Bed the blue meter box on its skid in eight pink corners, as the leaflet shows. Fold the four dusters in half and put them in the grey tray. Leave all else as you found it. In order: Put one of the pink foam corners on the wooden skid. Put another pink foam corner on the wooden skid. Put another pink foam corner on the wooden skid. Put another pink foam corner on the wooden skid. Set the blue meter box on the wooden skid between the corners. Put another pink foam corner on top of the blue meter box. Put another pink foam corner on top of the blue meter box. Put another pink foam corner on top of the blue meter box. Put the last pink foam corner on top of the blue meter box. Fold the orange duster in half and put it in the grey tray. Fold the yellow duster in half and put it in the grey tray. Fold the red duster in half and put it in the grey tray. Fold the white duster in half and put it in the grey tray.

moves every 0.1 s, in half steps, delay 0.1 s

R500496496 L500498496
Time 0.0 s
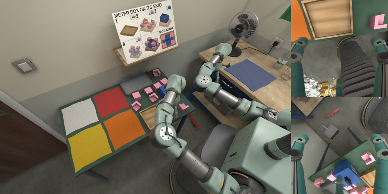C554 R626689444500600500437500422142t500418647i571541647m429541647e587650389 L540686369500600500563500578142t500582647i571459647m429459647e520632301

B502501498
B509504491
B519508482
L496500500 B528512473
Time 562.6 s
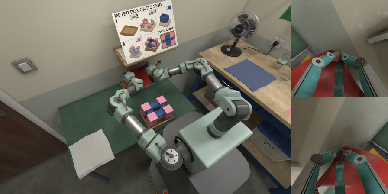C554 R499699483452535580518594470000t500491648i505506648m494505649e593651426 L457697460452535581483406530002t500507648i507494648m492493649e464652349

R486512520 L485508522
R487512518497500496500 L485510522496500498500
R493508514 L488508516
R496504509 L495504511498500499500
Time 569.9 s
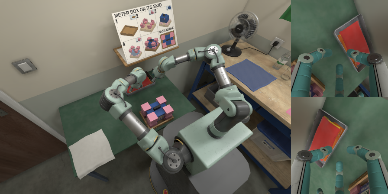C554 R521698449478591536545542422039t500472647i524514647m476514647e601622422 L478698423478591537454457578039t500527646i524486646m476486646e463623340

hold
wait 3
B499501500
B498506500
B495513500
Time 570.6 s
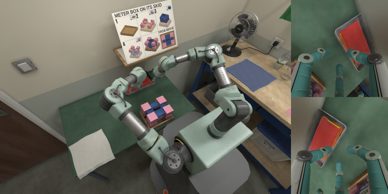C554 R521698448478591536545542422039t500472647i524514647m476514647e600622421 L478698423478591536454458578039t500527646i524486646m476486646e463623339

B492520500
B489527500
L495496491 B486533500
B484539499
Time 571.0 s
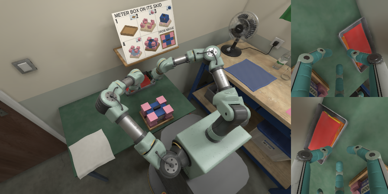C554 R515698441478591536545542422039t500472647i524514647m476514647e593622412 L472698415478591536454458578039t500527646i524486646m476486646e456623330

B481545499
B479550499
B477554500
B476558500
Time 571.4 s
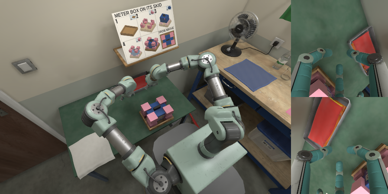C554 R503698424478591536545542421039t500472647i524514647m476514647e580622394 L460698399478591536454458578039t500527646i524486646m476486646e443623313

B475562500
B474565499
B472567499
B471569500
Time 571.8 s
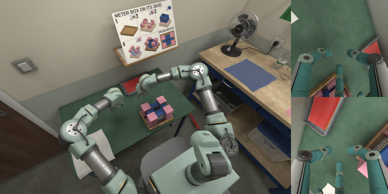C554 R486698402478591536545542421039t500472647i524514647m476514647e563622371 L443698376478591536455458578039t500527646i524486646m476486646e425623290

B471570500
B472570500
B472569499
B472567499
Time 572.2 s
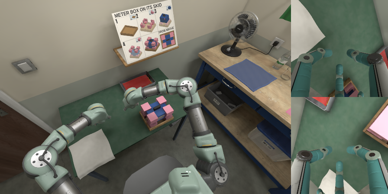C554 R467698376479591537545542421039t500472647i524514647m476514647e544622346 L424698351478591537455458578039t500527646i524486646m476486646e406623265

B473565499
B474562500
B476559500
B477555500
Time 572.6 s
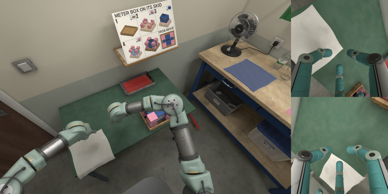C554 R449698353479591537545542421039t500472647i524514647m476514647e527622323 L406698328479591537455458578039t500527646i524486646m476486646e389623242

B479551499
B481546499
B484540500
B486534500
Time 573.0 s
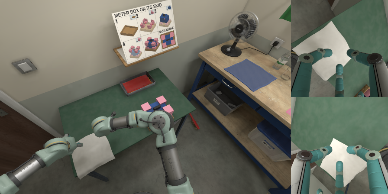C554 R435698335479591537545542421039t500472647i524514647m476514647e514622306 L392698310479591537455458578039t500527646i524486646m476486646e376623226

B489528500
B491521500
B494514500
B497507500
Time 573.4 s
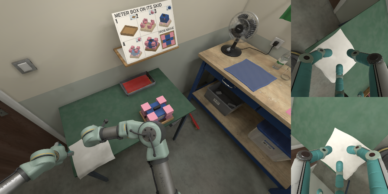C554 R428698326479591537545542421039t500472647i524514647m476514647e508622298 L385698300479591537455458578039t500527646i524486646m476486646e370623217

hold
hold
hold
hold
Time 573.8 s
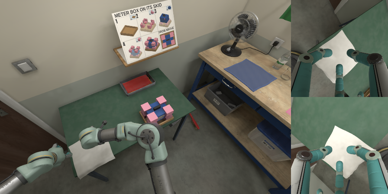C554 R428698325479591536545542421039t500472647i524514647m476514647e508622298 L385698300479591536455458579039t500527646i524486646m476486646e370623217

hold
R505504489504500502500t500496500i504502500m496502500 L505504489504500502500t500505500i505497500m495498500
R511514483505500503500t500487500i511506500m489506500 L513514482505500503500t500514500i512493500m488493500
R519526471509500504500t500483500i515509500m485509500 L522526473509500504500t500517500i515491500m485492500
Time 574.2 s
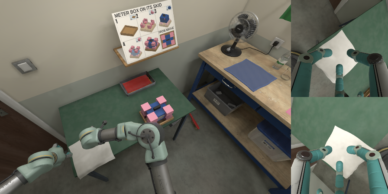C554 R428699324478590537545543422043t500470647i525515647m474515647e508622298 L385699299478590538455457578044t500530646i526485646m474485647e369623216

R523534462513500506500 L529536463510500507500
R529546450515498510500 L534546452513498509500m494496500
R536556440517498511500 L543556443517498511500
R540564433519498511500 L546562438521498512500
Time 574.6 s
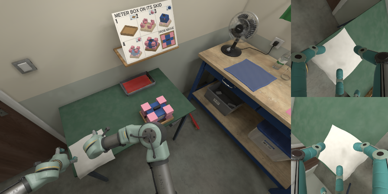C554 R432706318474586544543551426073t500455647i538522647m461523647e510623299 L390706293474586544457449574074t500545646i539478646m461478647e368624216

R541568429522500511500 L551566436521500512500
R541570431522500513500e485576522 L550570435522500511500
R537572433522500513500e483602525 L549574437523500511500e499594538
R533578442522500515500e488632525 L542580447523498511500e498624537
